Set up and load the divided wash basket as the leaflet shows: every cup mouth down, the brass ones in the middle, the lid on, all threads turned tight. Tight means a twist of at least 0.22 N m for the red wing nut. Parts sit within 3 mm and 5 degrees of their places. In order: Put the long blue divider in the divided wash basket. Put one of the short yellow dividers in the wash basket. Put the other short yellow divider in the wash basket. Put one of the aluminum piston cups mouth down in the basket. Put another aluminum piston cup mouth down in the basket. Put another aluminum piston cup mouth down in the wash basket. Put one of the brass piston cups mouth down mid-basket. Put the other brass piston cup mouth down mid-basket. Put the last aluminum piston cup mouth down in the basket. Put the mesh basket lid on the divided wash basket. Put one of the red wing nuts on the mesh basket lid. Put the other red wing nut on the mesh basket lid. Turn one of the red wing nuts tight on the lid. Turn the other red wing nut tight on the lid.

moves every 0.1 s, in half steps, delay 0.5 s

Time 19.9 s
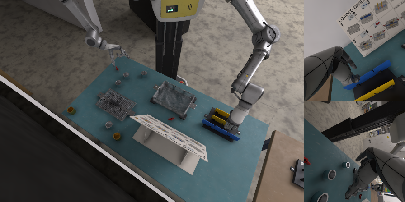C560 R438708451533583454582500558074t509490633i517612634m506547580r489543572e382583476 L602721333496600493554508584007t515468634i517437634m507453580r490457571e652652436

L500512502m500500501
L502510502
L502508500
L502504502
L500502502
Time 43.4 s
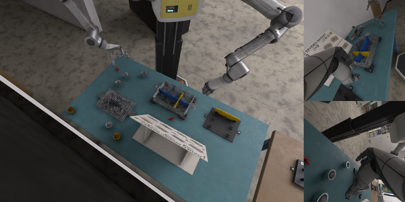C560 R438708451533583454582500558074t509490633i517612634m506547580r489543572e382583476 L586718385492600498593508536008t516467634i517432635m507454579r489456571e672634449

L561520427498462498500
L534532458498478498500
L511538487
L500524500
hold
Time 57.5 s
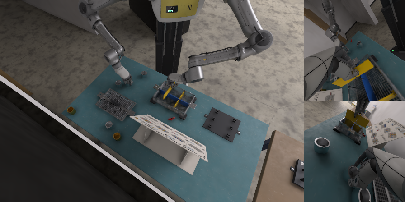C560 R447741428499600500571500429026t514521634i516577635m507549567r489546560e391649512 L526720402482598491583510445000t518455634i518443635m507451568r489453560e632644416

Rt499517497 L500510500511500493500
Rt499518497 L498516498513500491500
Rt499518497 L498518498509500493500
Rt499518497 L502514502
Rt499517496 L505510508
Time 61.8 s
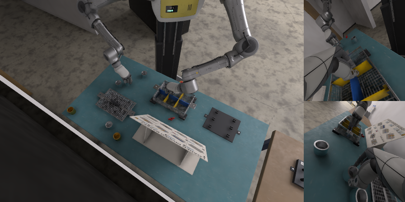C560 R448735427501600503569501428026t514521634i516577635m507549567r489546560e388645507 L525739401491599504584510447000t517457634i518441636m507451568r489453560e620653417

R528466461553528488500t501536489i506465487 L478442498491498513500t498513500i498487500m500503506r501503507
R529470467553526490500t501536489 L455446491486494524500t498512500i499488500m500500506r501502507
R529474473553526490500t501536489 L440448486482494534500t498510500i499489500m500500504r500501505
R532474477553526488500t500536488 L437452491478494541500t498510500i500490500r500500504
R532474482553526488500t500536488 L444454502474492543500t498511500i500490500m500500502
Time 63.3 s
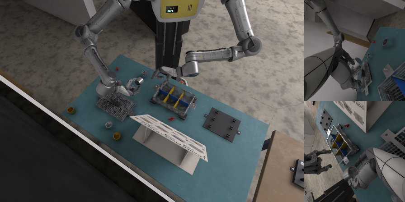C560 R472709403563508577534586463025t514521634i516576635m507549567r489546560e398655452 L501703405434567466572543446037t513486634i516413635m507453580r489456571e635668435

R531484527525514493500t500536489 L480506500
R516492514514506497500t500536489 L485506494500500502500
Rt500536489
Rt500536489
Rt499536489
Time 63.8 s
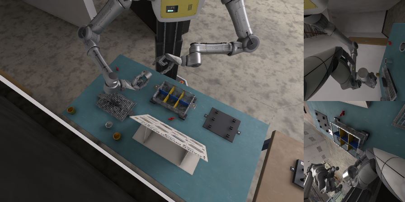C560 R487701411578469555538592498025t514521634i516576635m507549567r489546560e398658458 L504693421421539452561553442037t513486634i516413635m507453580r489456571e642675450

R502498504t499536489
Rt499536489
Rt499536489
Rt499536489 L500498502
Rt499536488 L500498504
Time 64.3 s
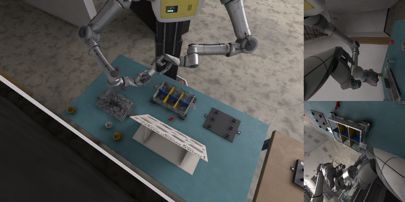C560 R489699413579462548541591505025t514521634i516576635m507549567r489546560e398659460 L501694420421538452561554441037t513486634i516413635m507453580r489456571e641675449

Rt499536488
Rt499536489
Rt499536489
Rt499536489 L498500500i500501500
Rt499536488 L489500493502502498500t500494500i500506500m500500499r500500499
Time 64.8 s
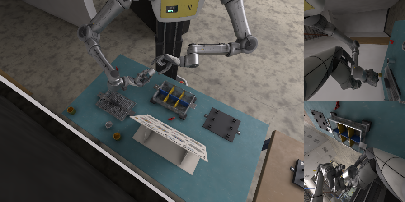C560 R489699413579462548541591505025t514521634i516576635m507549567r489546560e398659460 L501694420421538452561554441037t513486634i516413635m507453580r489456571e640675449

Rt499536488 L483502490t500499500i500502500m499500500r500501500
Rt499536488 L483504492t500497500i500503500m499500500
Rt499536488 L489504495t500498500i500504500m500500501r500500501
Rt499535489 Lm501500500
Rt499535489 L500498502t500497500i500504500
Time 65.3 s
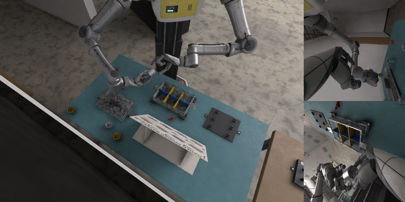C560 R489699413579462549541591505025t514522634i516576635m507549567r489546560e398659460 L500694419421538453561554441035t513485634i516415635m507453580r489456571e639675447

Rt498535488 Lt501497500i500499500
Rt498535488 Lt501496500
Rt498535488
Rt498536489 Lt501496500
Rt498536489 Lt500492499i501509499m500500499r500500499
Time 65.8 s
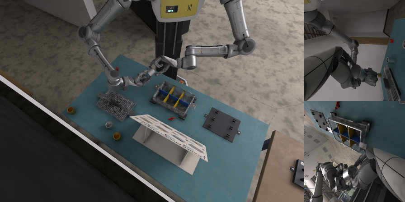C560 R489699413579463549541591505025t514522634i516576635m507549567r489546560e398659460 L497695417421539453561554441028t513481634i516419635m507453580r489457572e636675445

Rt498536489 Lt502479495i503523495m500500497r500500497
R502498502498502500500t498519496i503481495 Lt503467489i504534490m500500496
R502498502498502498500t500500499i500499500 Lt503466489r500500497
Rt500499500i500501500 Lt503465489i504534489m500500497r500500497
R500498502500500500500 Lt503466489m500500497r500500497
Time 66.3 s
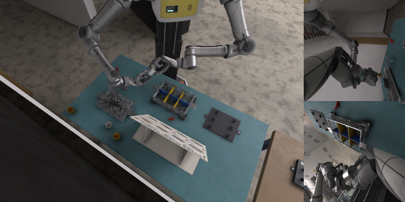C560 R489699413579462549541591505025t514521634i516576635m507549567r489546560e398659460 L497695417421539453561553441025t514477634i516418635m507453580r489457572e636675445

Ri500500499 Lt503466488i506534489m500500497r500500497
R502498502498500500500t500500499i500501500 Lt503465488i506533489m500500497r500500497
R492502497t499496500i500505500m500499502r500499502 L507496505t503465488m500500497r500499497
R476510486500498500500t499493500i501509500m500499506r500498505 L515492510t503466488m500500497r500499497
R457506489490492499500i501510500m500499506r500497507 L523488510t503466488m500500497
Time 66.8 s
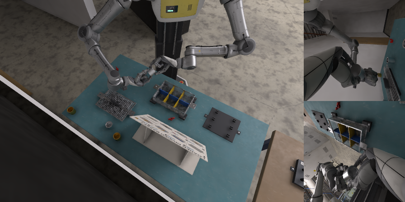C560 R489699413579462548541591504029t513519634i516578635m507549567r489546560e398659460 L497695417421539453561553441022t514476634i515421635m507453575r489457566e636675445

R439494498472480497500i500506500m500500507r500498507 L528490503504498498500t503466488m500499498r500499498
R431482509457472495500t500499500i500502500m500500506r500499506 L527494485507496493500t503466488m500499498
R433472517451468493500m500500505 L522504461513492491500t503466488m500499499r499498499
R437468517449468493500t500501500i500499500m500500503 L520510444517490486500t503466488m500499499
R445468516449468491500 L519514436518488484500t503466488
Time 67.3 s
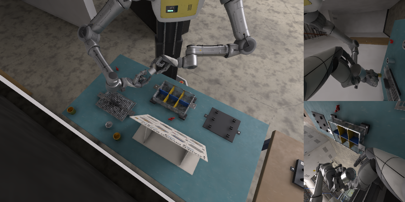C560 R484701411578464551541591501038t512513634i517587635m507548573r489544565e398659459 L499694418421539453561553441022t514475634i518421635m507453570r489456562e639675447

R453470515449466491500m500500501 L523516437520486482500t503466488
R457470515451466493500 L530518442522484480500t503466488
R461470514451468493500 L535516450524484479500t504466488
R461472516451468491500 L538516458524484477500t504466488
R461478516451468491500 L538514464524484477500t504466488e486512503
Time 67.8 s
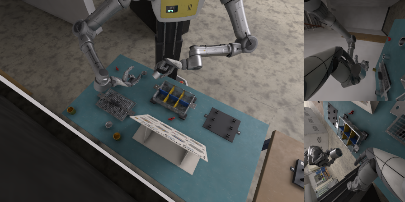C560 R465695415558491581550583474039t512513634i516589635m507547579r489543571e393650460 L505696407429553454570553453023t514475634i518421635m507451568r489453560e640676449

R461488516451468493500 L539514470524482477500t504466488e488508501
R464498518451468493500 L541516473524482477500t504466488e495498492
R466508518451468493500 L544516475524484479500t504466488e498490484
R470516517451468493500 L544516477524486479500t504466488
R474524517449468493500 L548516481524484477500t504466488
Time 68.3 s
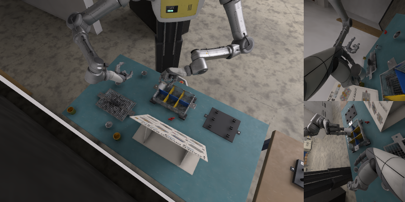C560 R452690419532530590566562457039t512513634i516588635m507547580r489543571e387641465 L515703393448575460586545475023t514475634i518421635m507451568r488453560e637679451

R476532517449468493500 L553518486524484477500t504466488
R478538518451468493500 L555518492524484477500t504466488
R478544518451468493500 L560518500524486479500t504466488
R480550516451468493500 L565518509522486480500t505466488
R480556518449468493500 L566518515520488482500t505466488
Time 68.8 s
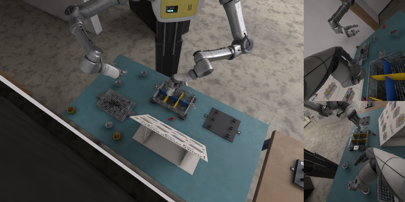C560 R442695422510569572582535455039t512513634i516588635m507547580r489543571e384637476 L528709386471592473595530498023t514475634i518421635m507451568r488453560e637677448

R476564519449468493500 L564518517518490484500t505466488
R476572519451468493500 L552522515515492486500t505466488
R476576519453470493500 L535528510511494489500t505466488
R481570514465478496500 L519528506507496493500t505466488
R493556507484490500500 L508522503t505466488
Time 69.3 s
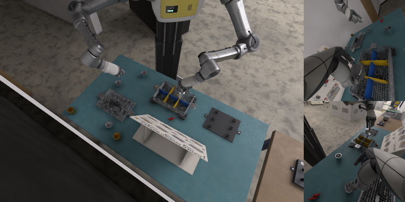C560 R435710425499594534595511472039t512513634i516588635m507547580r489543571e385641493 L545715387492599491598510516023t514475634i518421635m507451568r488453560e643672447

R500536502 L504514502t505466488
R502514500 L502506502t505466488
hold
hold
hold
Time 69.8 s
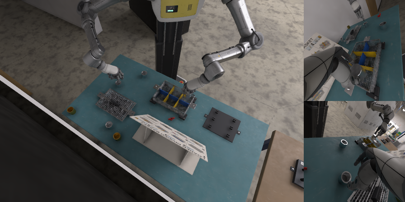C560 R429729427500600500600500491039t512513634i516588635m507547580r489543571e391651506 L554722390500600500598500521023t514475634i518421635m507451568r488453560e646671448

hold
R500512502i500498500 L502516500
R500528504t501503500i500496500 L502536498
R500532504i500495500 L502548498502500500500
R500530502i500495500 L502550498
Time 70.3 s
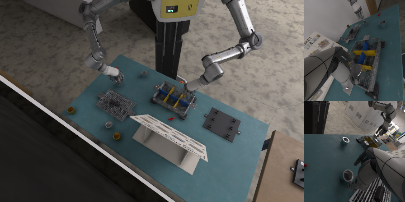C560 R429731427500600500600500491039t512513634i516588635m507547580r489543571e391652506 L554723390500600500598500521023t514475634i518421635m507451568r488453560e646671448

R500526502t500502500i500495500 L502546500
R502520502498500500500t500502500i500495500 L500540504
R502512504t500502500i500496500 L500528504
Rt501503500i500495500 L502516502
R500498502t501504500i500495500 L502506502
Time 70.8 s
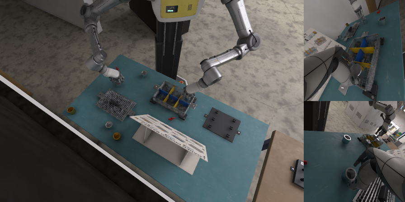C560 R429738427500600500600500491034t513516634i516583635m507547580r489543571e393655505 L554732389500600501598500521023t514475634i518421635m507451568r488453560e643674449

Rt501504500i500495500
Rt500505500i500494499
Rt501518497i502482495m500500497r500501498
Rt502531492i504470489r500500497
Rt503535490i505467488m500500496r500500497
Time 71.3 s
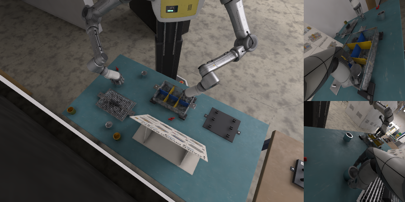C560 R429741427500600499600500491028t513519634i516577636m507547580r489543571e394657505 L554740389500600501598500521023t514475634i518421635m507451568r488453560e641676450

Rt503537489i505466487m500500497r500500497
Rt503536489m500500497r500500497 L502500502
Rt503536489i500467487m500500497r500500497
Rt504536489i491468487m500500497r500501497
Rt505536489i494467486m500500497r500501497
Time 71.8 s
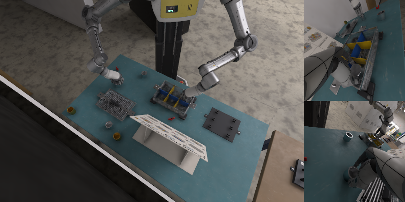C560 R429741427500600499600500491025t514520634i516575635m507547577r489543568e394657505 L554740389500600501598500521023t514475634i518421635m507451568r488453560e641676450

Rt505536489i506467488m500500497r500501497
R502486502t505536489m500500497 L502500502500498498500t504482496i501518496
R502466502t505536489m500501497r500501498 L502500502500496498500t500499500i500501500
R517450508512504497500t505536489i506467487 Lt500501500i500499500
R542446516529514493500t505536489r500502499 L502498502500502500500
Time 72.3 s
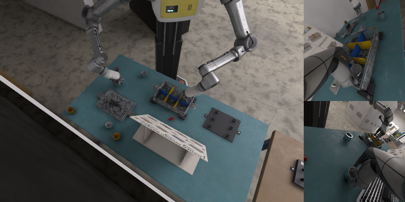C560 R429741427500600499600500491024t514521634i515575635m507548572r489544563e394657505 L554740389500600501598500521023t514475634i518421635m507451568r488453560e641676450

R560452520543522489500t505536489 Lt500500499i501500500
R568460519551524487500t505536488 L502498500500498500500t500501500i501500500
R566466515553524486500t505536489 L502486500t499504500i500497500
R559470508553526486500t505536489 L502464502500502502500t499505500
R555472502553526486500t505536489 L500444502498504502500t499508500i499496500m500501503r500501502
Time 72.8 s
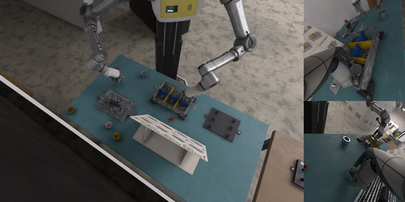C560 R433732429502600510599499486025t514521634i516575635m507548568r489546560e391653504 L554740389501600501598499522026t514477634i518418635m507451568r488453560e641676451

R550474497553526484500t504536489 L496432502498502504500t499508500i499495500m500502507r500501505
R546476495553526484500t504536489 L474430497493498513500t499505500i499497500m500502508r500501506
R544478493553526486500t504536489 L436436489488496523500t500501500i499499500m500501507r500501506e476518503
R543480491553526486500t504536489 L409442492482496536500i499501500m500500505r501501505e460540516
R541482490553526486500t504536489 L400446503477494545500m500499504r501502504e456552537
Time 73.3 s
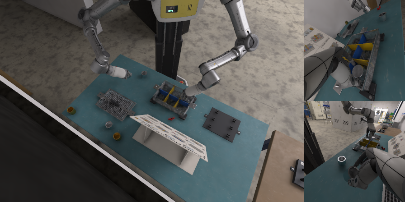C560 R450723433521583552593500463025t514521634i516575635m507549568r489547560e392656493 L554733389500600501598500521032t513481634i518415635m507452568r488454561e643674450

R541480490551526487500t504536489 L404450520473494551500e456562561
R543478489551526487500t504536489 L413450537472494555500
R545478487551526487500t504536489 L425452554472492557500r500500501
R545480485551526489500t504536489 L431452568470492558500
R546478481551526489500t504536489 L440452583470492556500
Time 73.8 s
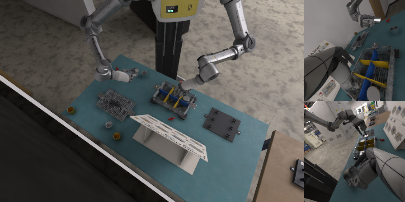C560 R463716431546545577582512444025t514521634i516575635m507549568r489547560e395662484 L535716386476596488594527523037t513485634i516413635m507453579r489456570e637680453

R547476473551526487500t504536489 L452454598473492551500
R550472462551526487500t504536489 L463456607477492547500
R553470454551524487500t504536489 L473462609480494540500
R548472457543522489500t504536489 L474480581487498528500
R537478466531516493500t504536489 L469500529494500515500
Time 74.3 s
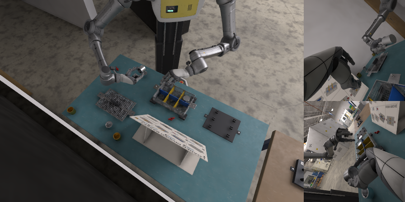C560 R476708427568499574570533436025t514521634i516575635m507549568r489547560e399667482 L512701400435566463566573515037t513485634i516413635m507453580r489457571e628695478

R522486480518510496500t504536489 L470510499
R509494491508506499500t504536489 L485506496
Rt504536489
Rt504536489 L503498506
Rt504536489
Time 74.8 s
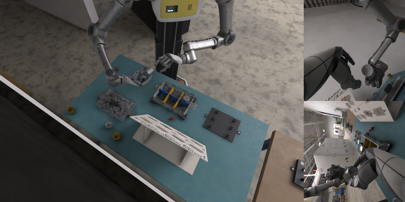C560 R488700415578464551562552441025t514521634i516575635m507549568r489547560e404672480 L503693421421538452541591505036t513485634i516413635m507453580r489457572e627697491

Rt503536489
Rt503536489 L500500500i500502500
Rt503536489 L492504499498500502500
Rt503536489 L484510498497500506500t500492499i501510499m500500498r500500498
Rt503536489 L481510494t500499500i500502500m499500500r499500500
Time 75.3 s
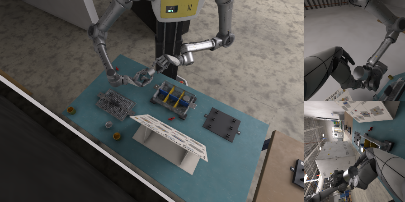C560 R489699413579462548561553441025t514521634i516575635m507549568r489547560e404672480 L501694420421538452541591505036t513485634i516413635m507453580r489457572e626698490

Rt503536489 L485508494t501497500i500503500r500500501
Rt503536489 L492502497t500499501i499499501m500500501r500500501
Rt503536489
Rt503536489 Lt501497500
Rt503536489 Lt501495500
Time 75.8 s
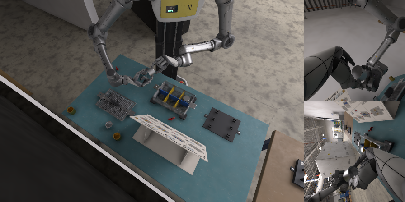C560 R489699413579462548561553441025t514521634i516575635m507549568r489547560e404672480 L498696419420535451538592503029t513481633i517419635m507453579r489457570e624698485

Rt503536489
Rt503536489 Lt501496500
Rt503536489 Lt501489498i502515497m500500499r500500499
Rt503536489 Lt502476494i504528493m500500496r500500497
Rt503536489 Lt503466488i505537487r500500497
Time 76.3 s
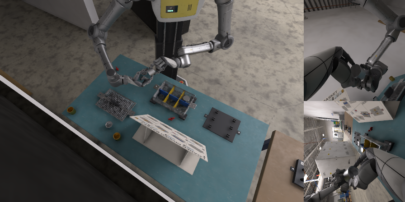C560 R489699413579462548561553441025t514521634i516575635m507549568r489547560e404672480 L496696418420535452538592503027t514479634i516418636m507453580r489457572e623698484

Rt503536489 Lt503466488i504535488m500500497r500500497
R500498502498500500500t501519496i502482495 Lt503465488i505535488m500500497r500500497
R500498500496502498500t500501500i500499500 Lt503465488m500500497r500500497
Rt500499500i500501500 Lt503469490i506532490m500500497r500500497
R502500502502500502500 Lt501477494i504524494m500500497r500499497
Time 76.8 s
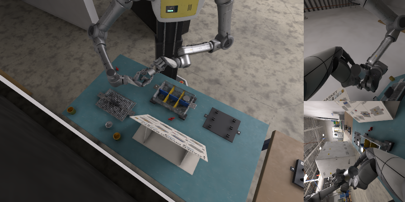C560 R489699413579462548561553441025t514521634i516575635m507549568r489547560e404672480 L496696418420535451538592503023t514476634i516421635m507453576r489457569e623698484

Rt500500499i501500500 Lt501484497i503517497m500500497r500499497
R500498502498500500500i500501500 Lt501484497m500500497r500499497
R490502497t499497500i500505500m500500501r500499501 L507496505t501484496m500500497r500499497
R474508487498498502500t499494500i500510500m500499506r500498505 L517492512t501483496i502516497m500499498
R449514473493496513500t499493500i500511500r500497507 L525494509500500498500t501482496r500498499
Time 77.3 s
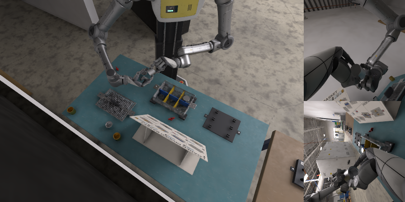C560 R489699413579463548561553441028t513518634i516577635m507549568r489547560e404672480 L496696418420535452538592503023t514476634i517421635m507453572r489456564e623698484

R422516464479492526500t499497500i500506500m500500506r500498507 L532502499503502492500t501483496
R409516459466490536500m500500506r500499506 L539512488507502487500t501483496
R409514457460488542500m500499506 L550524477510502481500t502479495i502520495
R419510456458486545500 L562528477513504474500t502476494i503524494
R431508455458486545500m500500502r500500501 L571524484515504470500t502472492i503527492
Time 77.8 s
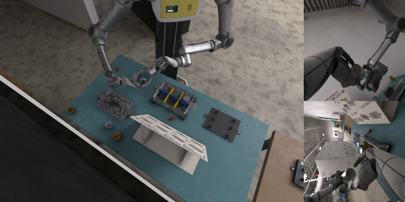C560 R483702410580467550559554440038t512513634i516587636m507547573r489545565e403671478 L499695419420536451539592503024t514477634i517421636m507452568r489454560e626697486

R443508456459488547500 L574518492517504468500t503469491i504530491e529488523
R451506457457488547500 L574516496517504466500t503466489i504533489
R457506458457486545500 L570512497516504464500t504464488i505534488
R463506458457486545500 L562512493518504462500t504464488
R465508457457488547500 L551518485518504462500t504464488
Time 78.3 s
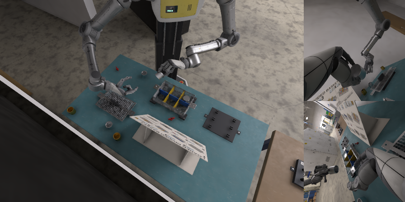C560 R459708398577517562547550427039t512512634i516589636m507547580r489544571e395659468 L514702414428556459557581511024t514476634i517422636m507452568r489453560e635694488

R467508457459488547500 L537524474518504464500t504465488
R469510455458488545500 L509524467518504464500t504465488
R471512451457488545500 L470518461518504464500t505465488
R472514449457488545500 L439512460518504464500t505465488i500535487
R472516445457486545500 L426510462517504466500t505465488
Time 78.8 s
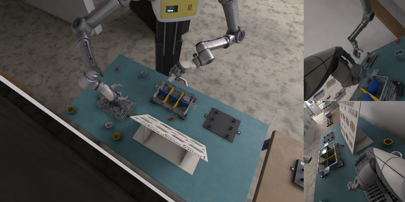C560 R446713385551569552537537415039t512512634i516589636m507547580r489544571e391649464 L532708412451583473581555519023t514476634i521422636m507452568r489453560e642689486

R477518436457486545500 L424508464515504468500
R482520423457488545500 L426508466513504472500
R485526415457488545500 L434512469510504477500t506465488i505534489
R487536413460488542500 L449520475508502483500
R489542433471492531500 L470522487505500491500
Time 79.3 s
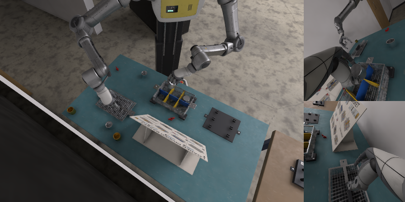C560 R435718369511597523536518408039t512512634i516589636m507547580r489544571e391648462 L524715402480598490595522523023t514476634i517422635m507452568r489453560e628689460

R491542469484496516500 L490522497
R495532494 L500516504498500500500t506465488i506534488
R500514504 Lt505465488
Lt505465488
R502500502 Lt506465488
